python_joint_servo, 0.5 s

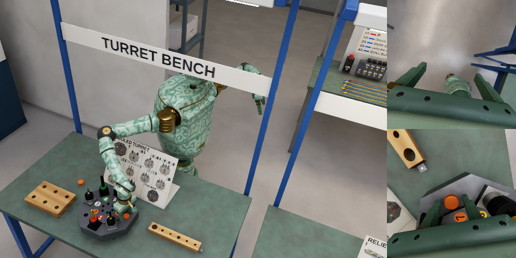R joints 92 124 -111 102 108 -79 2, 131 -643 104, 1 -1 -100, -3 -100 1, 50. L joints 75 86 -46 139 133 -125 111, 338 367 330, 31 11 -94, 30 -95 -1, 110. Torso joints 399. Base. Camera 930 -1332 1511, -42 66 -63, 81 59 7
right.servo_j([1.614, 2.170, -1.940, 1.781, 1.885, -1.380, 0.043])
right.gripper.move(0.050)
left.servo_j([1.300, 1.507, -0.799, 2.421, 2.329, -2.189, 1.946])
left.gripper.move(0.110)
torso.move(0.399)
base.move(0.000, 0.000, 0.000)

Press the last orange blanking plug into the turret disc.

right.servo_j([1.491, 2.219, -1.692, 1.840, 2.043, -1.549, 0.252])
left.servo_j([1.304, 1.505, -0.797, 2.421, 2.336, -2.196, 1.951])
torso.move(0.398)
